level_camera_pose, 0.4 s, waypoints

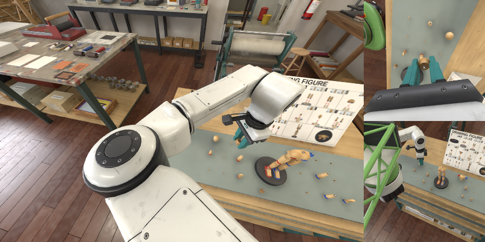R 216 410 225, -1 100 0, -21 0 98, 26. Base. Camera 1422, 0 79 62, 100 0 0
R554603306499600500479500598026 B500500500

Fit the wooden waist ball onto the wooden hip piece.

R584587296499600500517500598000
